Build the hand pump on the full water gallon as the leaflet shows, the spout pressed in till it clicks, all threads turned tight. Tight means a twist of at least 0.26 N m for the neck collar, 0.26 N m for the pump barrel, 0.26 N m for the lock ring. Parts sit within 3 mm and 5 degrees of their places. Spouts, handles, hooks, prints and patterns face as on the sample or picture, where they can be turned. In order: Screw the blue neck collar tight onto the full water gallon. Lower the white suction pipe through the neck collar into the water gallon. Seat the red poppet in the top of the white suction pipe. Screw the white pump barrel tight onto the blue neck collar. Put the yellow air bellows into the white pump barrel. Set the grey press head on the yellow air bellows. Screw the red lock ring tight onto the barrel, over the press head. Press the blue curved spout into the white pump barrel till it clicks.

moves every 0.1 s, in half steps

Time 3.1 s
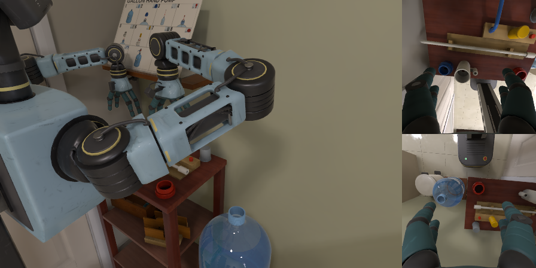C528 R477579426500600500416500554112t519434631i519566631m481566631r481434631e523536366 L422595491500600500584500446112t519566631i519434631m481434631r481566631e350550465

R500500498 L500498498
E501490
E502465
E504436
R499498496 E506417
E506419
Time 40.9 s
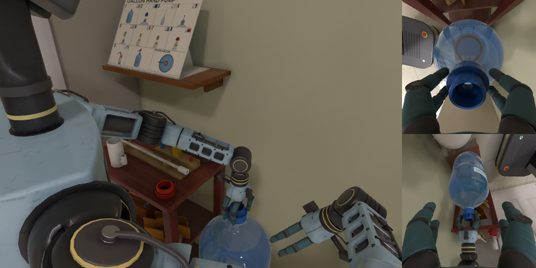C528 R563638370469584545417500444112t519434631i519566631m481566631r481434631e542574280 L531665418500600500562500578068t518542631i519458631m481458631r481542631e459585427

L497498500502370499500
L497498500500370500500
L497498500500370500500
L497500500500376500500
L497498500500410500500
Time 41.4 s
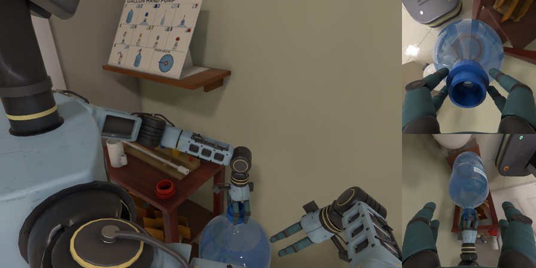C528 R563638370469584545417500444112t519434631i519566631m481566631r481434631e542574280 L531665419500600500479500598068t518542631i519458631m481458631r481542631e458587426

L497498500500448500500
hold
Lt500494501i500504500m500505500r500495500
hold
Lt500495500i500504500m500505500r500495500
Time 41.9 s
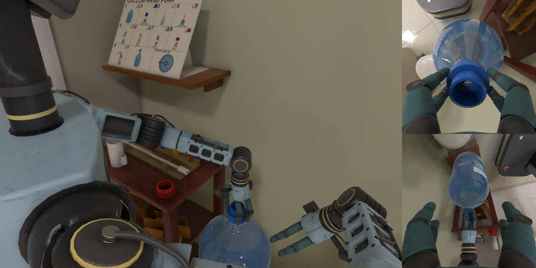C528 R563638370469584545417500444112t519434631i519566631m481566631r481434631e542574280 L531665418500600500464500593062t518537631i519460631m481461631r481539631e458587426

Lt500495500i500499500m500501500r500495500
Lt500500499i500499500r500495500
Lr500495500
Lt500499500r500499500
Lt500491499i500513499m500514499r500487498
Lt500482497i500527495m500527495r500475494
Lt500477494i500535491m500536490r500466489
L497498500500506500500
L497498500500538500500e504492499
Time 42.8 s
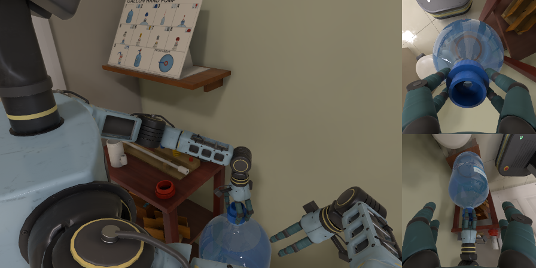C528 R563638370469584545417500444112t519434631i519566631m481566631r481434631e542574280 L531665419500600500465500594056t519534630i519461631m481463631r481533631e458587426

L497498500500574500500t500479495
L497498500500602500500
L497498500500616500500
L496498498500620500500
L494498499500618500500
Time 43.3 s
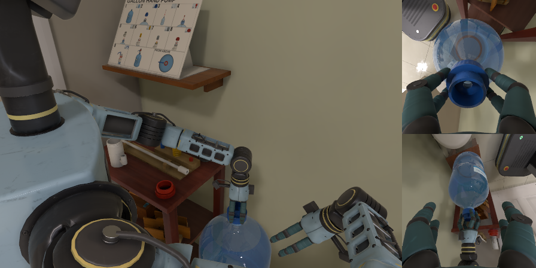C528 R563638370469584545417500444112t519434631i519566631m481566631r481434631e542574280 L532665418500600500527500596056t519534630i519461631m481463631r481533631e459586426

L496498501500598500500e506490501
L496498501500576500500
L494498502500560500500
L494498502500552500500
L494498502500548500500
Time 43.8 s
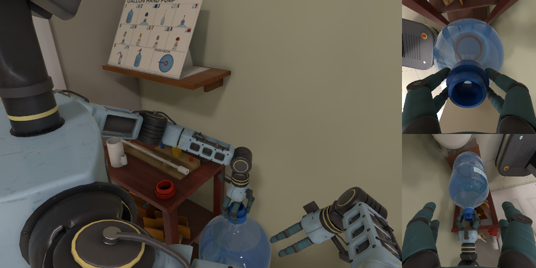C528 R563638370469584545417500444112t519434631i519566631m481566631r481434631e542574280 L532665418500600500574500567056t519534630i519461631m481463631r481533631e459585427

L494498502500548500500
L494498502500548500500
L494498502500546500500
L494498505500538500500
L494498505500528500500
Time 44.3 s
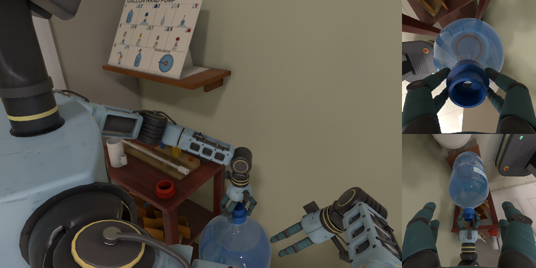C528 R563638370469584545417500444112t519434631i519566631m481566631r481434631e542574280 L532665418500600500591500542056t520534630i519461631m481464631r481533631e459584427

L496498501500496500500
Lm501532491r501467490
hold
hold
hold
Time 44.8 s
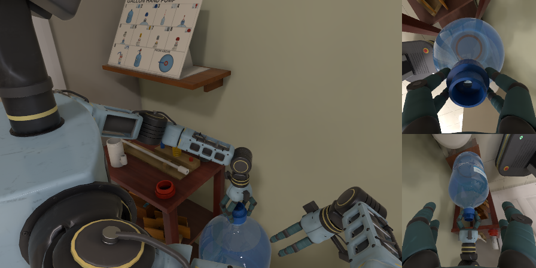C528 R563638370469584545417500444112t519434631i519566631m481566631r481434631e542574280 L532665418500600500590500544056t520534630i519461631m481464631r481533631e459585427

L497498500
hold
Li501534492m501532491r501468490
Li501534492m501532491r501468490
Lt499483497i501528494m501526494r501474493
Lt499493499i500511499m500510499r500490498
Lt500501500i500499500m500499500r500501500
Lt500503500i500497500m500497500r500503500
Lt500505500i500496500m500496500r500505500
Lt499510500i500491500m500491500r500511500
Lt498509501r500512500
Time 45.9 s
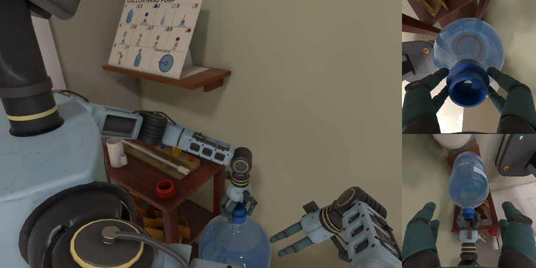C528 R563638370469584545417500444112t519434631i519566631m481566631r481434631e542574280 L532665418500600500590500544068t520540630i519456631m481459631r481539631e460585426

Lt498505501i500498500m500496500r500507500
L497496500t499504500i500499500m500496500r500505500
L497472500
L495444504t500495500i500505500m500505500r500494500
L479416522500496500500t500487500i500512500m500511500r500487500
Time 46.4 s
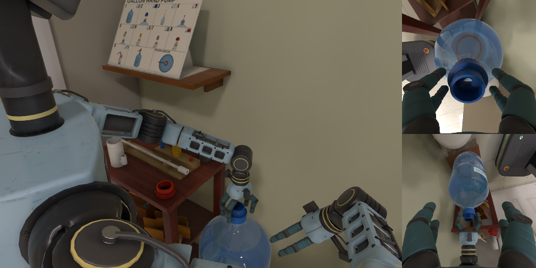C528 R563638370469584545417500444112t519434631i519566631m481566631r481434631e542574280 L532662418500600500590500544077t519546631i519453631m481453631r481546631e459583428

L456402542500490500500t500487500m500511500
L429410571500482500500t500488500i500512500m500511500r500488500
L403430594500478500500t500490500i500512500m500512500r500489500
L387450609500474500500t500495500i500510500r500495500e385466577
L378458613502472499500t500496500i500505500m500505500r500495500
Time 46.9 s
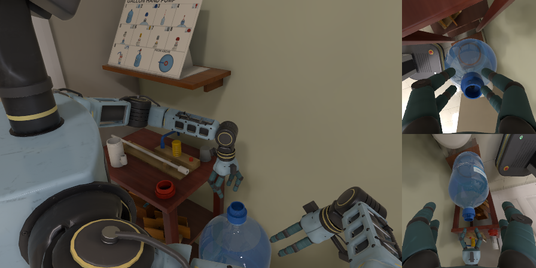C528 R563638370469584545417500444112t519434631i519566631m481566631r481434631e542574280 L519646431501600500585499553042t519528631i519470631m481470631r481529631e443577443

L371460608502468499500t500497499i500504499m500504499r500496499
L365460600502468499500t500491498i500512497m500512497r500487497
L359460590500466500500t500498500i500505499m500505499r500496499
L359462580501466502500t500502501i500499501m500499501r500502501
L377466566501472502500m500495501
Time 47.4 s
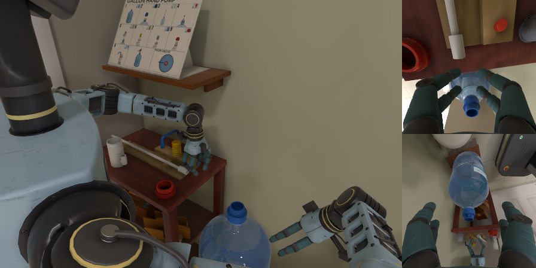C528 R562638370469584545417500444112t519434631i519566631m481566631r481434631e542574280 L493639451503600502571497571030t519524631i519478630m481478630r481523630e416570452

L401474549501478502500i500496501
L438482531500486500500
hold
hold
hold
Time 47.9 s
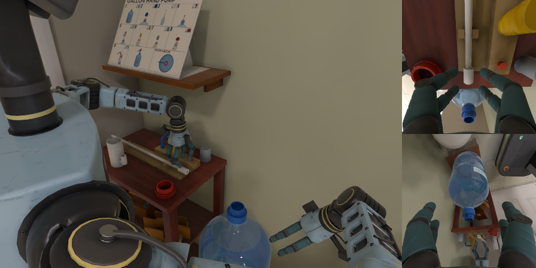C528 R562638370469584545417500444112t519434631i519566631m481566631r481434631e542574280 L480635458503600502563497577036t519526631i519474631m481474631r481526631e403566452

hold
L498520497501500502500
L499542496
L501556494
L502556496t500495500i500505500m500505500r500495500
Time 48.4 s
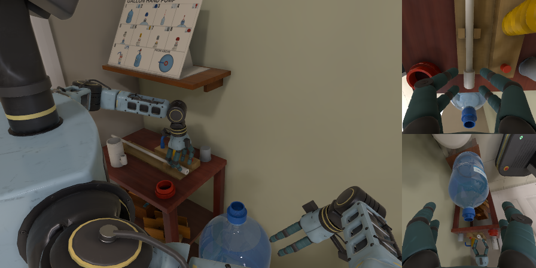C528 R562638370469584545417500444112t519434631i519566631m481566631r481434631e542574280 L480640457502600502563497578036t519526631i519474631m481474631r481526631e405567452

L500538497
L499520498t500495500i500505500r500495500
Lt500495500i500505500m500505500r500495500
Lt500495500i500505500m500505500r500495500
L499500498t500495500i500505500r500495500
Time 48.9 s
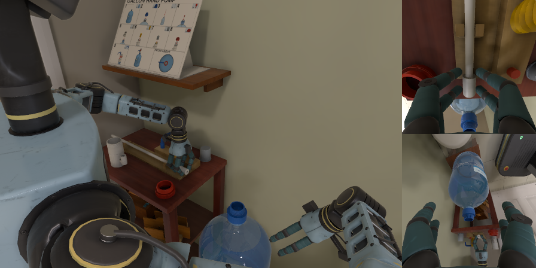C528 R562638370469584545417500444112t519434631i519566631m481566631r481434631e542574280 L480645457502600502563497578021t519518631i519481631m481481631r481519631e406569451

Lt500495500i500505500m500505500r500495500
Lt500495500i500505500m500499500r500500499
Lt500495500i500505500m500499500r500501500
Lt500495500i500505500
Lt500499500i500501500m500501500r500499500
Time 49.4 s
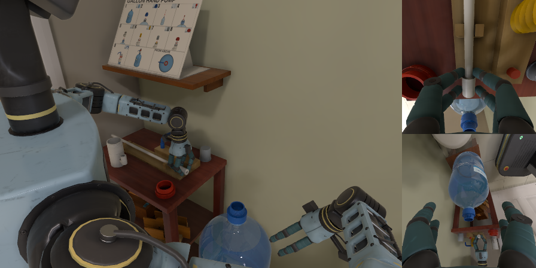C528 R562638370469584545417500444112t519434631i519566631m481566631r481434631e542574280 L480645457502600502563497578010t519513631i519486632m481480631r481519631e406569451

Lt500491496i500514494m500515495r500486495
Lt500483491i500526486m500527488r500474488
Lt500481489i500530482m500530485r500472485
L499494498t500485493i500524487m500524489r500478490
L499474498t500485492i500526485m500526487r500477489
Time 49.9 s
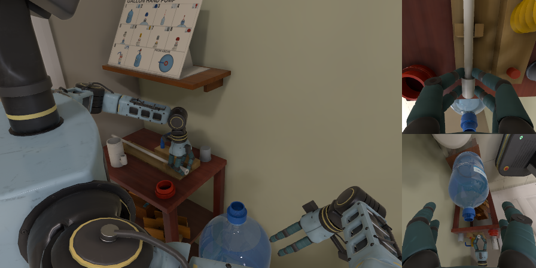C528 R562638370469584545417500444112t519434631i519566631m481566631r481434631e542574280 L480646457502600502563497577006t519510630i519488631m481483631r481515630e406569451

L502452493502498499500t500486494i500524487m500524489r500479491
L523436477507498492500
L547430456510498484500e514484505
L575432434519498475500t500485492i500526485m500526487r500477489
L596436415523496467500t500482491i500529483m500529485r500474487
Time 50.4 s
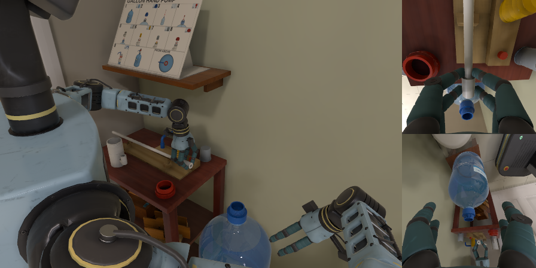C528 R562638370469584545417500444112t519434631i519566631m481566631r481434631e542574280 L486635452509599507562489578007t519511630i519488631m481483631r481515630e406566452

L607440403524496463500t500480489i500532480m500532482r500471484
L612440400528496461500t500480489i500533479m500533482r500470484
L610434401526496459500r500470483
L609424402525494455500
L601412408523490452500
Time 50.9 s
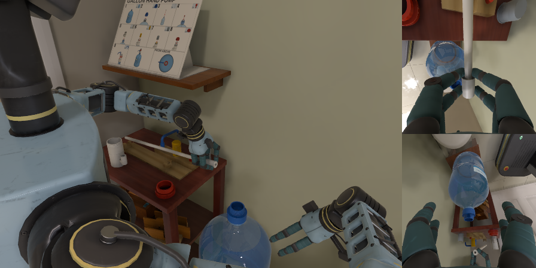C528 R562638370469584545417500444112t519434631i519566631m481566631r481434631e542574280 L509622434533591525553460575006t519510630i519488631m481483631r481515630e421569452

L592400416522488447500
L582388426521486446500
L571380435517486444500e574484481
L562370444516484442500e570482479
L553366451514484443500e566480477
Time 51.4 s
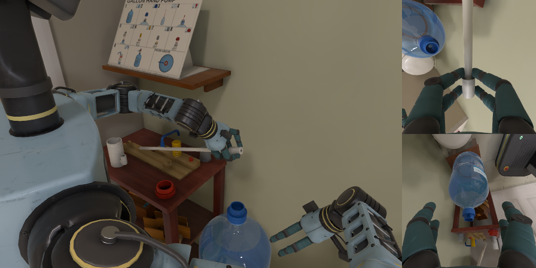C528 R562638370469584545417500444112t519434631i519566631m481566631r481434631e542574280 L526600420560569541526435572006t519510630i519488631m481483631r481515630e436568448

L545360460511482443500e560476479
L538356465507482444500
L533352471502482445500
L528348478498482446500
L522344486492482448500
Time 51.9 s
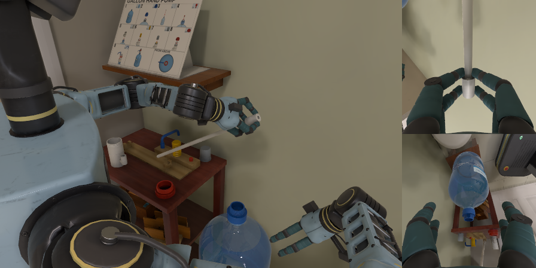C528 R563638370469584545417500444112t519434631i519566631m481566631r481434631e542574280 L535570413575541552490429570006t519510630i519488631m481483631r481515630e448562444

L514342492487482447500
L508344497481484449500
L503350500478486449500
L497372505476486450500t500481490i500534478m500533481r500470484
L489400506475488451500
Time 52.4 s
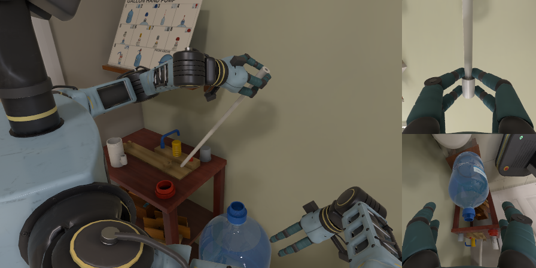C528 R563638370469584545417500444112t519434631i519566631m481566631r481434631e542574280 L538540413579521557460448575006t519510630i519488631m481483631r481515630e454555440

L483432511473488453500
L477460513473490455500
L473484514473490455500
L468500515472490458500
L468510515472490458500
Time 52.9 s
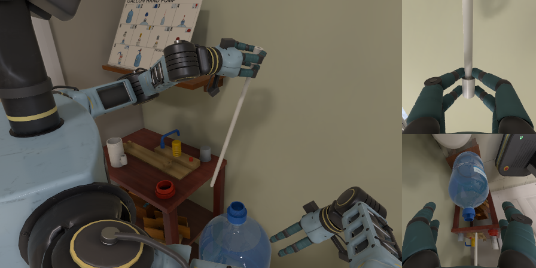C528 R563638370469584545417500444112t519434631i519566631m481566631r481434631e542574280 L534531415579507560442478579006t519510630i519488631m481483631r481515630e453558441

L468516515473492463500e479534512
L476522508479494470500
L484524505488496481500
L491520502
Lt500486494i500527484m500525487r500478490
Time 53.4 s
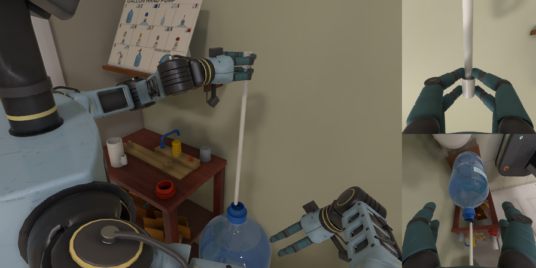C528 R562638370469584545417500444112t519434631i519566631m481566631r481434631e542574280 L530535417578501563437500578006t519510630i519488631m481483631r481515630e450564442

Lt500487494i500525485m500524488r500480491
hold
Li500525486m500524489r500479491
hold
L498500501
L500504503
